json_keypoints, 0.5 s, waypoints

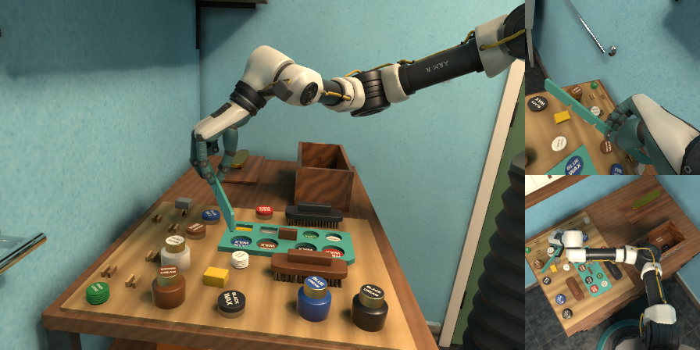R 470 -549 174, 1 -1 -100, 93 -38 2, 1, tips 15 38 125, 23 55 125, 6 53 125, -10 43 56, -22 42 51. Base. Camera 857 -46 395, -68 -66 -32, -71 70 5
{"arm": {"points": [468.0, -546.9, 294.3, 459.8, -544.7, 174.1, 479.3, -552.6, 174.5], "thumb": [14.6, 37.5, 124.7], "index": [23.1, 54.6, 125.2], "middle": [5.6, 52.6, 125.4], "ring": [-10.4, 42.6, 55.6], "little": [-22.2, 42.1, 50.9]}, "base": [0.0, 0.0, 0.000]}

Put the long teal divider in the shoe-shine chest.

{"arm": {"points": [467.2, -546.6, 294.7, 459.7, -544.5, 174.5, 478.2, -552.1, 174.9], "thumb": [14.2, 45.7, 122.3], "index": [23.0, 51.2, 123.5], "middle": [5.4, 46.9, 122.5], "ring": [-10.6, 42.8, 55.2], "little": [-21.8, 42.2, 51.1]}, "base": [-83.6, 19.8, -0.283]}
